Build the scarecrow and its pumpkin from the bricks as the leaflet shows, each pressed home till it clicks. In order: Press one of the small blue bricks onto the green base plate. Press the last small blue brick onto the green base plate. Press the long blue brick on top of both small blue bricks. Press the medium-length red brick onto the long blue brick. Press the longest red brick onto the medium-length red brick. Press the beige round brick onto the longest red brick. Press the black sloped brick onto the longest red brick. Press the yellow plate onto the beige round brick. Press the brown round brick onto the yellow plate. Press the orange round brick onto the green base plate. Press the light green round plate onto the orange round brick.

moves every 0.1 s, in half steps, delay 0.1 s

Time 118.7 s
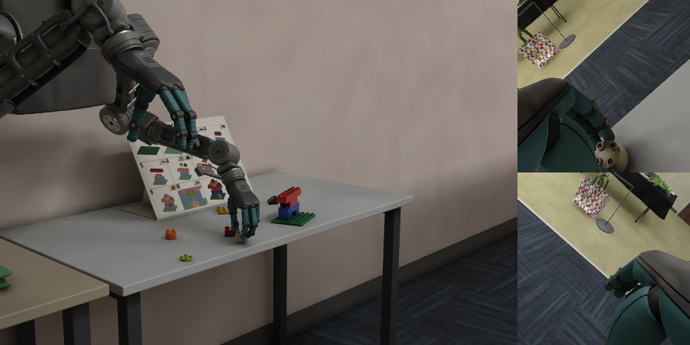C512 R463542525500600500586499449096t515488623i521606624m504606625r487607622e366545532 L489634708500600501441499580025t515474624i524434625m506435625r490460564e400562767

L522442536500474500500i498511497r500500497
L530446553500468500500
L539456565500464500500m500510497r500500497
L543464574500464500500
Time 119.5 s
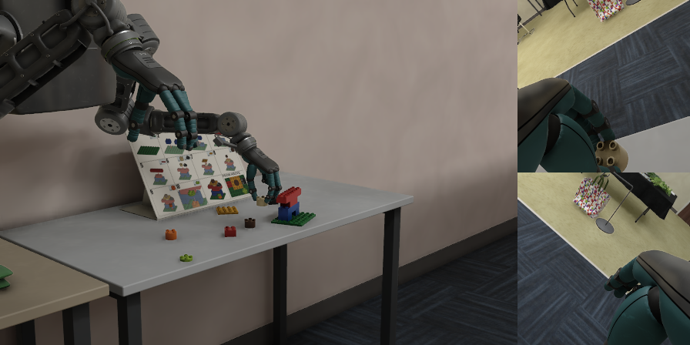C512 R463542525500600500586499449096t515488623i521606624m504606625r487607622e366545532 L504616734500600500410499544024t515474624i524435625m506436625r490459558e396562766

L544472578502464500500r500499499
L544472578500466500500
L546474578500464500500
L546478576502464500500r500499499
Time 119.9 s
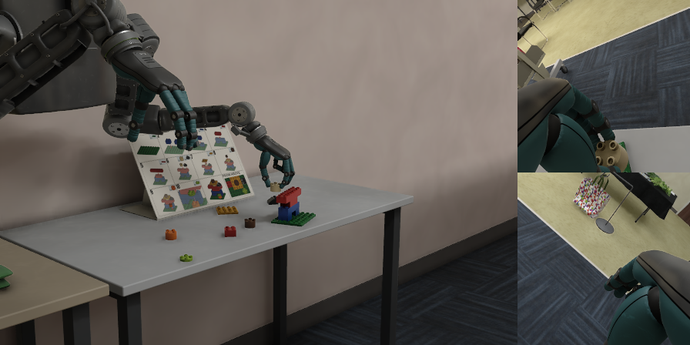C512 R463542525500600500586499449096t515488623i521606624m504606625r487607622e366545532 L514610751499600500402499518024t515474624i524435625m506435625r490458556e400564765

L543488572502466500500
L536508560502470500500
L526524543502476500500
L513532522500484500500
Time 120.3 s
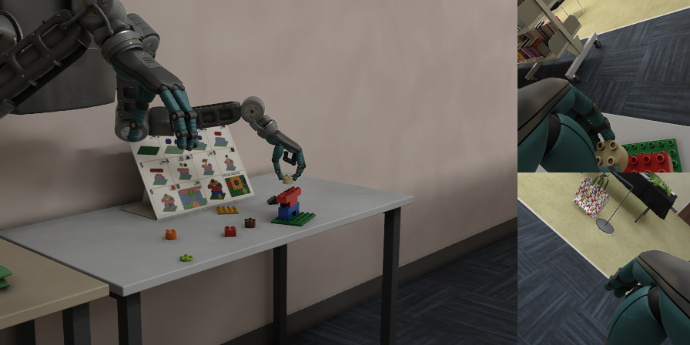C512 R463542525500600500586499449096t515488623i521606624m504606625r487607622e366545532 L522609765499600500400499494024t515474624i524435625m506435625r490457555e408567764

L504528507500492500500
L500516500
hold
hold
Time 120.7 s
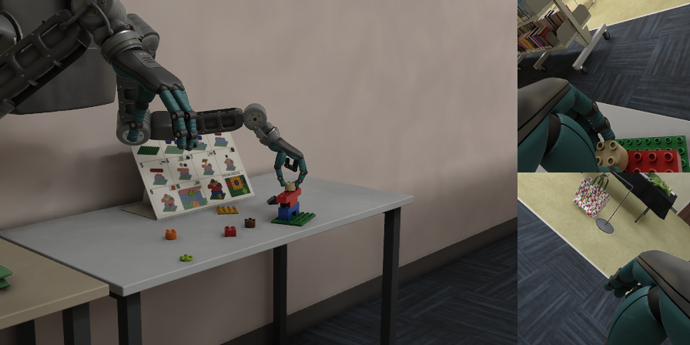C512 R463542525500600500586499449096t515488623i521606624m504606625r487607622e366545532 L523614767499600500401499488024t515474624i524435625m506435625r490457555e410569762

hold
L496502501500498500500
L494502501
L496502501500498500500
L498502500
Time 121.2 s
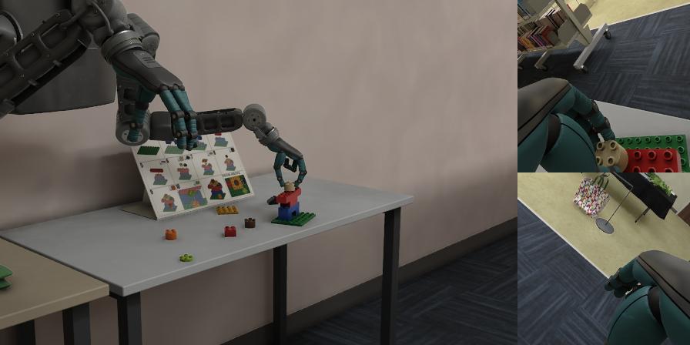C512 R463542525500600500586499449096t515488623i521606624m504606625r487607622e366545532 L523614767499600500401499487024t515474624i524435625m506435625r490457555e409570762

L500502500
L500502500
L500502500
L500504500
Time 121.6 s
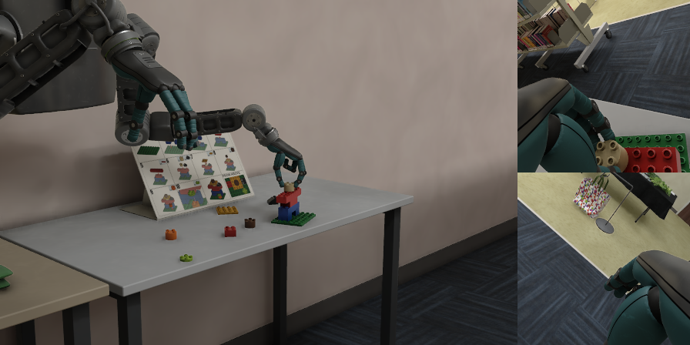C512 R463542525500600500586499449096t515488623i521606624m504606625r487607622e366545532 L523615767499600500401499487024t515474624i524435625m506435625r490457555e409570762

L500504500
L500504500
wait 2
L498506500t501476492i498513496m500511495
L498510498t502472490i498515495m500513494
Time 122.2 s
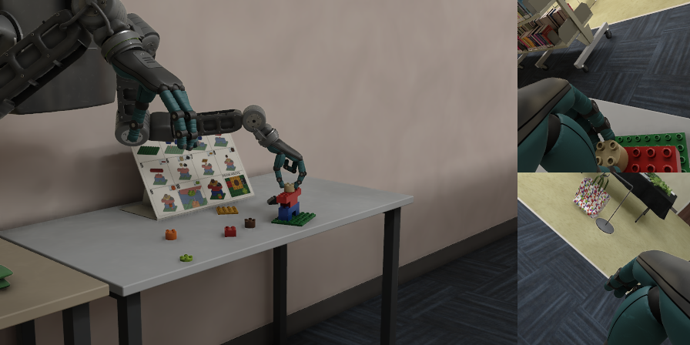C512 R463542525500600500586499449096t515488623i521606624m504606625r487607622e366545532 L523615767499600500401499487024t515474624i524435625m506435625r490457555e409570762

L496514499m500513495
L495516497t502471490
L495518497
L493518497
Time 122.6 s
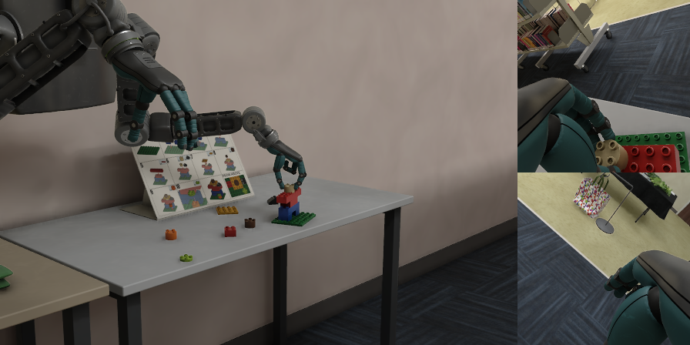C512 R463542525501600500586499449096t515488623i521606624m504606625r487607622e366545532 L523616767500600501401500487023t515474624i524435625m506436625r490457555e408570761

hold
hold
L496510499500500502500
L500502498t502474491i497513496m500511496
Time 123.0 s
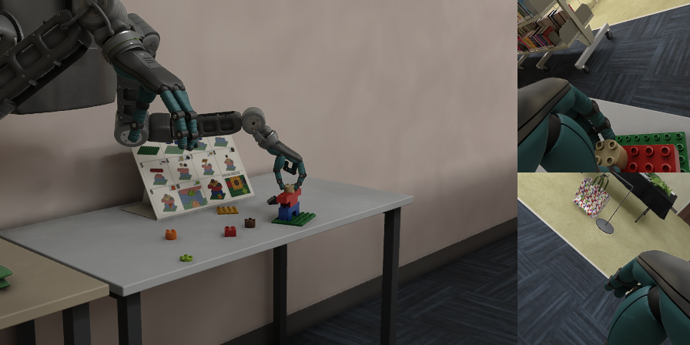C512 R463542525501600500586499449096t515488623i521606624m504606625r487607622e366545532 L523616767500600501401500487023t514474624i524435625m506436625r490457555e408570761

L500500498t502476492m500510496
L500500500i498512496
L496500501500496500500t502477493
L488500503500490500500t502478493m500509496
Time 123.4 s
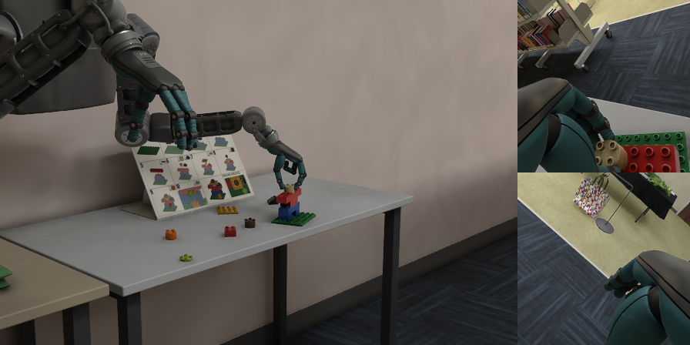C512 R463542525500600500586499449096t515488623i521606624m504606625r487607622e366545532 L523616767500600501401500486024t514474624i524435625m506436625r490457555e409570761

L480500500500484500500i498512497
L472500502500478500500
L467500501500472500500i498511497m500509497
L466500502500470500500
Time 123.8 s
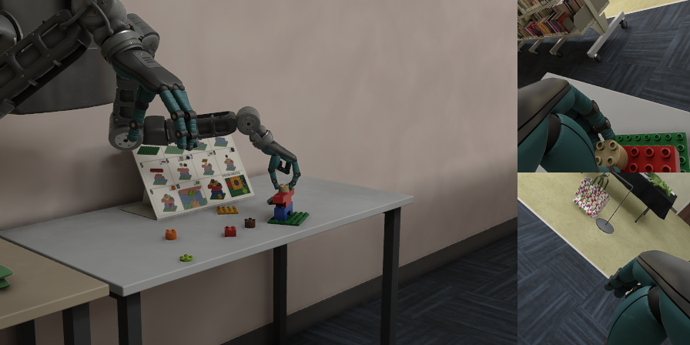C512 R463542525500600500586499449096t515488623i521606624m504606625r487607622e366545532 L518616768500600501404500473024t514474624i524435625m506435625r490457555e405572757

L464500502500470500500t503479494
L464500504500470502500e475506479
L468500503500472502500e477494499
L472500502500474500500e477488507
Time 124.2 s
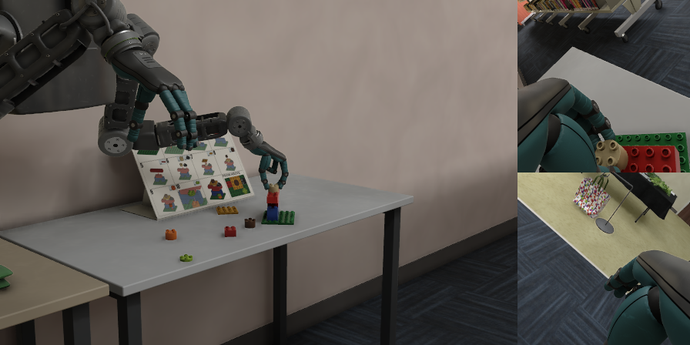C512 R463542525500600500586499449096t515488623i521606624m504606625r487607622e366545532 L510616768499600501413500451024t514474624i524435625m506435625r490457555e399575751

L478500501500480500500e483488508
L484502502500488502500t502484496i498509498m500507498e490490508
Lt501494499i499503499m500502499e495494507
Lt500501500i500499500m500499500
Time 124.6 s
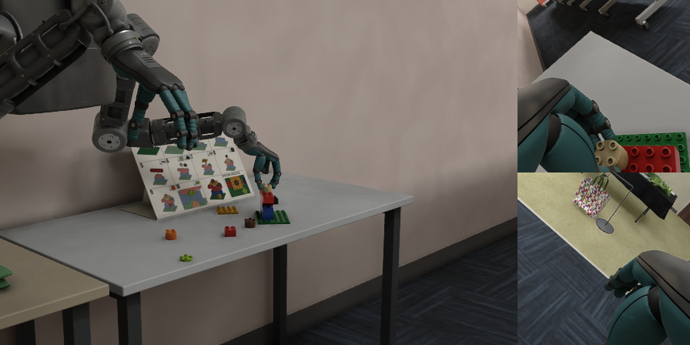C512 R463542525500600500586499449096t515488623i521606624m504606625r487607622e366545532 L506616769499600501420500441024t514474624i524435625m506435625r490457555e395573752

L500502498498500500500t500503500i500497500m500497500
Lt500505500i500495500m500495500
Lt500509500i500489500m500489500r500502505
Lt501506500i500491500r500503506
